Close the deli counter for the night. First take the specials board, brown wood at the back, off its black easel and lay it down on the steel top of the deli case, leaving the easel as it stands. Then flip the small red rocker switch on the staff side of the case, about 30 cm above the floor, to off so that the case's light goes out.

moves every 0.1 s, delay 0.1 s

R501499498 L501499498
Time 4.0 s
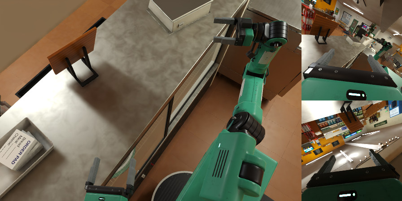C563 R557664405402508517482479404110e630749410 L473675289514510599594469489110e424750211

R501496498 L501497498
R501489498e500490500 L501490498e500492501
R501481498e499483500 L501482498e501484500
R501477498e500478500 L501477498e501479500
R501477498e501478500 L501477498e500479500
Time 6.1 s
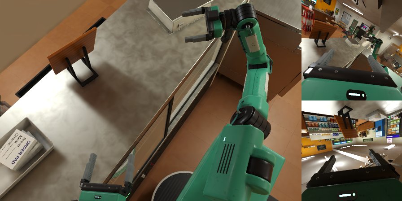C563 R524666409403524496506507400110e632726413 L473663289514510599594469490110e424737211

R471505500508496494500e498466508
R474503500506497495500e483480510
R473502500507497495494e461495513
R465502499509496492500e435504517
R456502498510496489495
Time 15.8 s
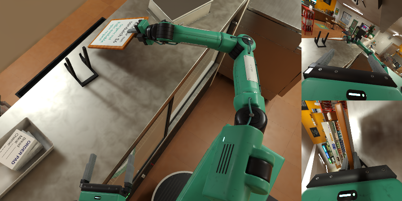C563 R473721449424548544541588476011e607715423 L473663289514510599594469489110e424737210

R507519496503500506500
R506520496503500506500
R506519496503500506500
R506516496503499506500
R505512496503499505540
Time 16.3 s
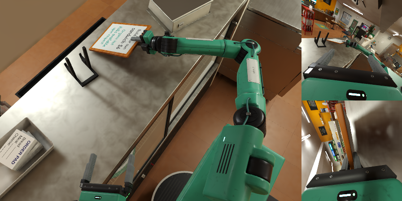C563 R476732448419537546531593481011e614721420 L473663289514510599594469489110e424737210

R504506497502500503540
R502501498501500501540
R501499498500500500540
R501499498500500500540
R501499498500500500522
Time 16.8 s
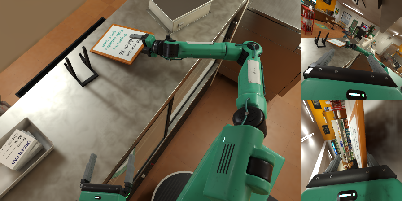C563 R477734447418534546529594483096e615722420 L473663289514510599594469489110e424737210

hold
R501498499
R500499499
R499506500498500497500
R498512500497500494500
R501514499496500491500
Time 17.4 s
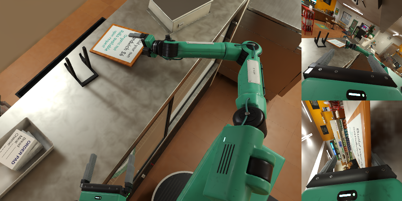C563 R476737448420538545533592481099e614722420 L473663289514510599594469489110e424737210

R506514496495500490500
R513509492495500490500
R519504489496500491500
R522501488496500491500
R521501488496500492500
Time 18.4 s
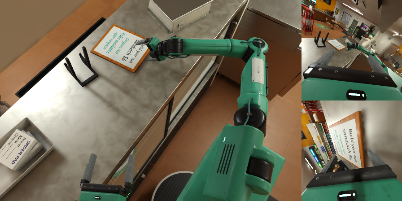C563 R489743440433564538556577468099e619716420 L473663289514510599594469489110e424737210

hold
R504494490499497498500 L500499494499499501500
R507489480497493496500 L499499489498498501500
R510485469495489495500 L498498483497497501500
R512483462494486493500 L497498479495496502500
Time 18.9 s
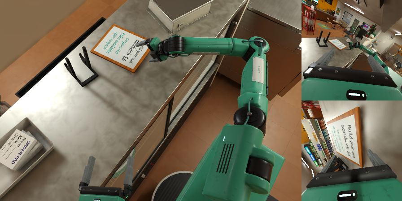C563 R491739433433569528562573470099e621714420 L471662285511513599595470493110e424735206

R513483460494484493500 L496498476494495502500
R514485460493484493500 L495497474494495501500
R515487459493484493500e500492501 L496497473494494500500
R515489459493484493500 L497497474494494500500
R516490459493484494500 L499496476495494500500
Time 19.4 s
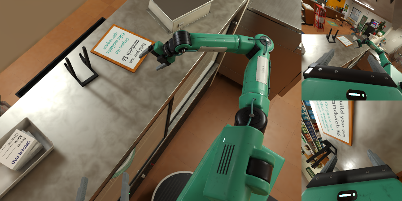C563 R497732411438579499578561483099e622710420 L468661272500524597596472507110e425727193

R517492458493483494500 L501497480495495499500e504487485
R518496458492483494500 L502498485496496499500
R518498458492484495500 L501498489497498500500
R519501458492484496500 L501499494
R520504457492483496500
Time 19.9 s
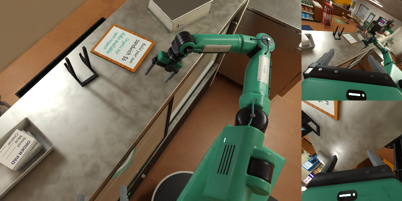C563 R506730388450581470585552500099e622709419 L468660264495530595595472514110e426721187

R522509456492483497500 L501499499500499500500
R524513455492483498500
R525518455492483499500
R525523456492484500500
R524528459493485502500
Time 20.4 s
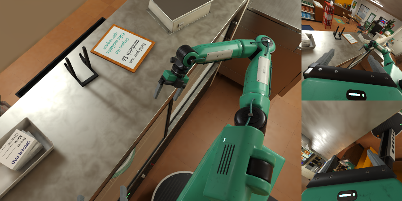C563 R517738363465576445583552519099e625712418 L468660264494530595595472515110e426721186

R523532462494487503500
R523536465495489504500
R521538469496490505500
R520541473497491506500 L502500499
R518543476497493507496
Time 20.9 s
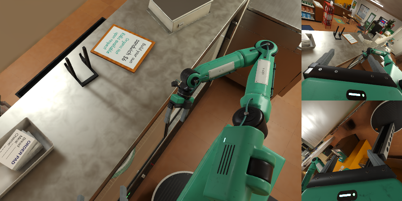C563 R528759344471568432572562531099e630717416 L468660264494530595595472515110e426721186

R516544478498495508500
R515546481500496508497e504509497
R513547483501497509500
R511548486501498509497
R510549489502499510500
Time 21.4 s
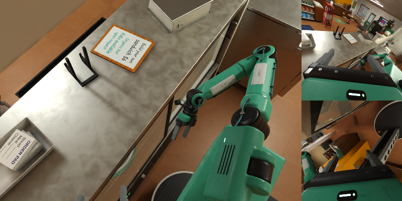C563 R534785334466562429559573535088e633724413 L468661264494530595595472515110e426721186

R509550491504500511497
R507551492505501511500
R505551494505501510497
R504552497506502510500
R502552499507503511496
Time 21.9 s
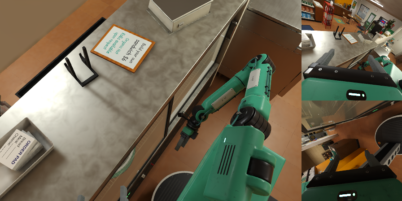C563 R537813330452560436544580542082e633736409 L468661264494530595595472515110e426721186

R499552500508504511500
R497552502509504510497
R496552504509504510500
R494552506510505509497
R491552507511505508500
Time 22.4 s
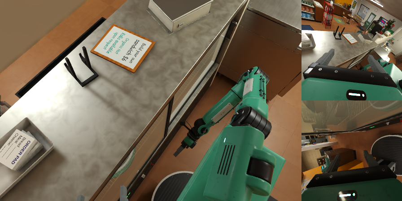C563 R535843331437559450532579553072e632755400 L467661264494530595595472515110e426721186

R491552509512506507496 L502499499
R488552510513506505500
R487552511513506503497
R484551512513506502500
R483551512513506500500
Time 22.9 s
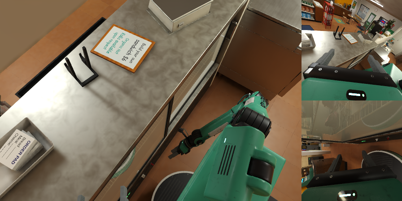C563 R527871336428562471531567567065e635777376 L468660264494530595595472515110e426721186

R482551512513507498500
R481550512513507497500
R481549511512506495500
R482546511511505493500
R485535509509504494500
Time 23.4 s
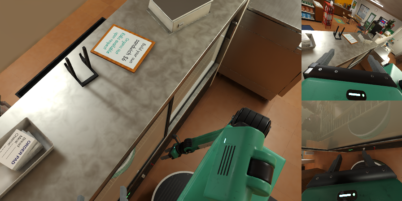C563 R517899341431572492542549577065e623795349 L467661264494530595595472515110e426721186

R490524506506504495500
R495512504
R499503502
hold
hold
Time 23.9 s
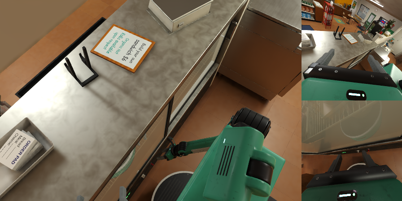C563 R514905343434575498547543578065e617798341 L467661264494530595595472515110e426721186

hold
hold
R500500501
L503498501
hold
R501500501 L503499500
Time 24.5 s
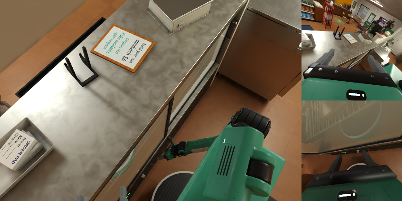C563 R514906343434575499547543577065e616799342 L467660264494530595595472515110e426721186

hold
hold
hold
R501502500e499503501 L502502501e499504502
R501506500e499507501 L502506501e499509502
R501510501e500512501 L502510500e500512501
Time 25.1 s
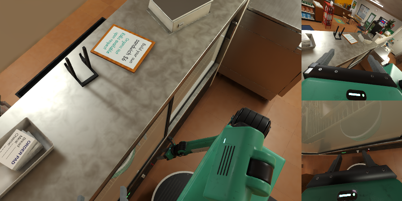C563 R514907343434575499547543577065e616800342 L468661264494530595595472515110e426723187

R500514501e500515500 L502513500e500515500
R500517500e499519500 L502517500e500519500
R501520500e498520501 L502520500e500522501
R501523500e496521502 L503523500e501526501
R501524500e495521502 L503524501e501526501
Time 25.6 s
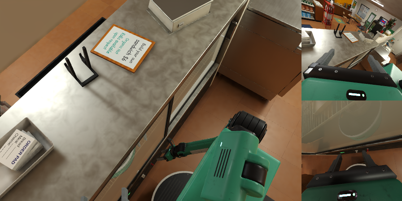C563 R514916344434575499547543577065e615810342 L468671264494530595595472515110e426733187

R501521500e498520501 L502521501e500523501
R501520500e499520501 L502519500e500521501
R501520500e499520500 L502519500e500521500
R501518500e500520500 L502518500e500520500
R501518500e500520500 L502518500e500520500
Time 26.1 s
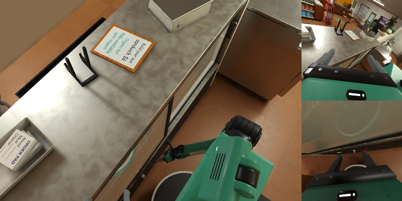C563 R514929344434575499547543577065e615821343 L468683264494530595595472515110e426745187

R501519500e500520500 L503518501e500520500
R501520500e499520500 L502519501e500521500
R501519500e500520500 L502519500e500521501
R500518500e501520500 L502519500e500520501
R501520500e500521501 L502520500e500521500
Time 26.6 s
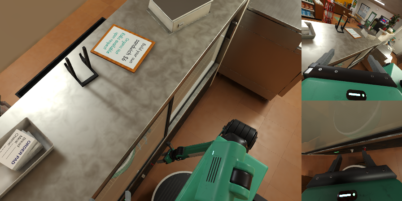C563 R514939344434575499547543577065e615832342 L468694264494530595595472515110e426756187

R501521500e499521501 L502521500e500523500
R501520500e499521500 L502520500e500522500
R500519500e500520500 L502518501e500520500
R501520500e499520501 L502519501e500521501
R501520500e499520501 L502519500e500521501
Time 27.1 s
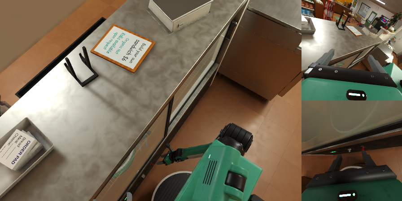C563 R514951344434575499547543577065e614843343 L468706264494530595595472515110e426768187

R501518500e500520500 L502519500e500520500
R500517500e501520500 L502518500e500519500
R501519500e500520500 L502519500e500520500
R501521500e499520500 L502520500e500522500
R501520500e499520500 L502520500e500521501
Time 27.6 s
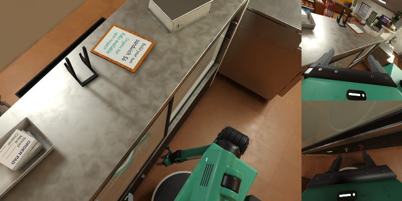C563 R514962344434575499547543577065e615854343 L468717264494530595595472515110e426779187

R500519500e499520500 L502519501e500521501
R500519500e500520500 L502518501e500520500
R500519500e500521501 L502519500e500520500
R501519500e501521500 L502519500e500521500
R501520500e500521500 L502519500e500521500
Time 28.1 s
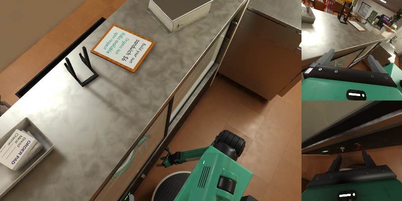C563 R514973344434575499547543578065e615866343 L468728264494530595595472515110e426790187

R501520500e499521500 L502520500e500521501
R501519500e500520500 L502519500e500521501
R501518500e501520500 L502517500e500519500
R500515501e503520499 L502515500e499516499
R500512500e504517499 L502511501e499512500
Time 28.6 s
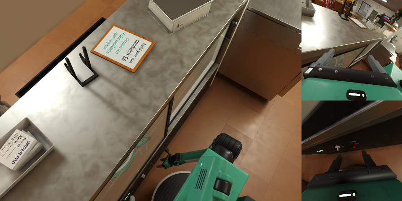C563 R514984344434575499547543577065e615877342 L468739264494530595595472515110e426800187

R501508500e502511499 L502507501e499509500
R501504501e500505500 L502504500e500506500
hold
R500500500 L501500500
hold
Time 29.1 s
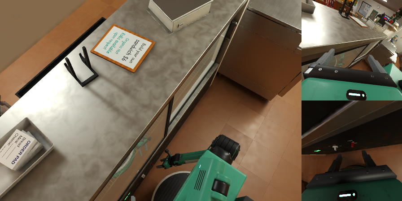C563 R514987344434575498547543577065e616880342 L468742264494530595595472515110e426802187

hold
hold
R493504500500500500460
R485509500500500500460
R481511500500500500460
R481511500500500500468
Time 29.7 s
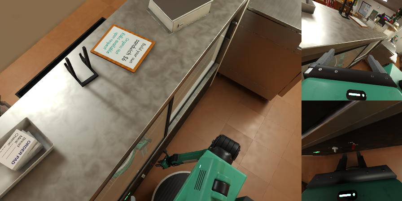C563 R509990344434575499547543578025e609881343 L468742264494530595595472515110e426802187

R482512500
R485513499
R492513499
R497511499
R501510500
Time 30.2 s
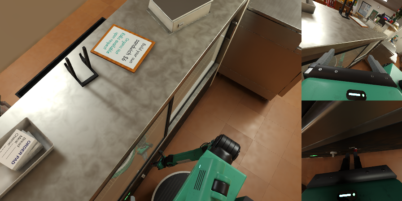C563 R502997344434575499547542578000e595882345 L468742264494530595595472515110e426802187

R502510500
R502510500
R501508500
R500505500 L502499501
hold
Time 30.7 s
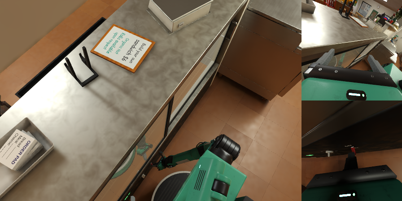C563 R503999344434575499547542578000e589882346 L468742264494530595595472515110e426802187

hold
hold
hold
R511494493500500500513
R521488486500500500539
R527482483
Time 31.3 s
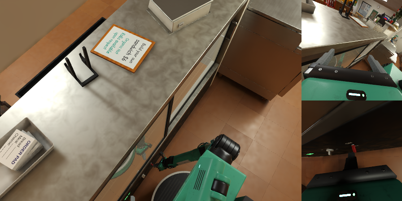C563 R507999340435576499547542578019e598883343 L468742264494530595595472515110e426802187

R526477483500500501540
R525477485500500500527
R522477487500500500534
R520477487
R520478487500500501523
